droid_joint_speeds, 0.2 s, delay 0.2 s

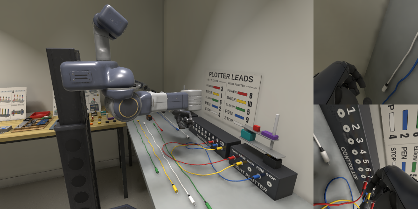R joints -15 85 -100 77 46 -115 74, 460 21 101, 2 -65 -76, 100 0 3, 10, tips 17 29 106, 18 65 108, 6 44 74, -10 40 66, -22 39 60. L joints 82 95 -122 53 95 -15 -32, 461 778 102, 2 65 -76, -100 -1 -4, 10, tips 17 -29 106, 17 -65 107, 6 -43 74, -10 -40 66, -21 -39 60. Torso joints 526. Base. Camera 39 -736 486, 29 92 -27, 95 -30 -1

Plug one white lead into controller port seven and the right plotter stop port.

[0.03, 0.01, -0.01, 0.02, -0.01, 0.00, -0.01, 0.89, 0.000, 0.000, 0.000, 0.000, 0.000, 0.000, 0.000, 0.000, 0.000, 0.000, 0.000, 0.000, 0.000, 0.000, 0.000, -0.01, 0.08, -0.10, 0.09, -0.10, 0.05, 0.22, 0.89, 0.000, 0.000, 0.000, 0.000, 0.000, 0.000, 0.000, 0.000, 0.000, 0.000, 0.000, 0.000, 0.000, 0.000, 0.000, 0.000, -0.004, 0.166, 0.00]
